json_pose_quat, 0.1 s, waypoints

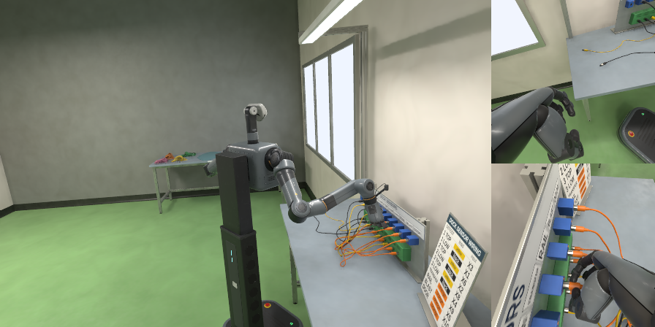R 362 -609 171, 68 3 -73, -63 -48 -61, 0, tips 14 38 106, 25 59 110, 6 45 64, -14 43 56. L 378 411 196, -38 -16 -91, -89 35 31, 13, tips 18 -26 108, 26 -67 108, 6 -44 75, -13 -41 67. Base. Camera -989 -1386 849, 56 80 -22, 80 -59 -9
{"right": {"position": [0.362, -0.609, 0.171], "rotation": [0.199, -0.805, 0.467, -0.307], "gripper": 0.000, "thumb": [0.014, 0.038, 0.106], "index": [0.025, 0.059, 0.110], "middle": [0.006, 0.045, 0.064], "ring": [-0.014, 0.043, 0.056]}, "left": {"position": [0.378, 0.411, 0.196], "rotation": [0.206, 0.570, -0.794, -0.047], "gripper": 0.013, "thumb": [0.018, -0.026, 0.108], "index": [0.026, -0.067, 0.108], "middle": [0.006, -0.044, 0.075], "ring": [-0.013, -0.041, 0.067]}, "base": [0.000, 0.000, 0.000]}

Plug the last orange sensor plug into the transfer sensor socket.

{"right": {"position": [0.368, -0.609, 0.175], "rotation": [0.199, -0.808, 0.460, -0.309], "thumb": [0.021, 0.056, 0.095], "index": [0.023, 0.036, 0.094], "middle": [0.006, 0.045, 0.063], "ring": [-0.013, 0.042, 0.056]}, "left": {"position": [0.381, 0.412, 0.195], "rotation": [0.207, 0.570, -0.794, -0.047], "thumb": [0.017, -0.026, 0.107], "index": [0.026, -0.067, 0.109], "middle": [0.006, -0.043, 0.074], "ring": [-0.013, -0.040, 0.066]}}
